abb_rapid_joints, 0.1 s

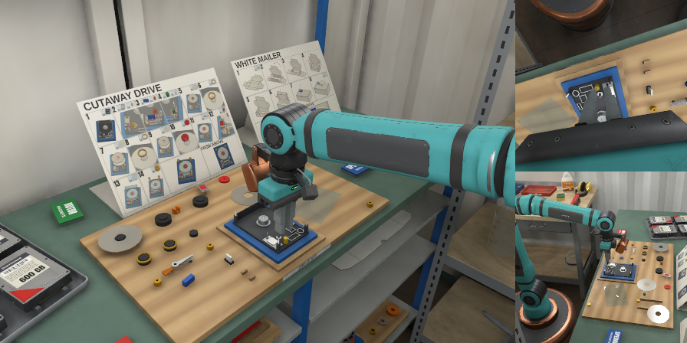R joints 9 -10 111 0 79 6, 542 -74 88, 0 0 -100, 25 97 0, 13. Base. Camera 170 556 647, 50 -71 -51, -81 -58 1
MoveAbsJ [8.7,-10.3,111.3,0.0,78.9,5.9], vmax, fine, tool0;
g_MoveTo 13.5;
Set_base [0.0,0.0,0.0];

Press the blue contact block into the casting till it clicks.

MoveAbsJ [3.4,-8.5,109.1,0.0,79.4,28.4], vmax, fine, tool0;
Set_base [0.0,-0.1,0.0];
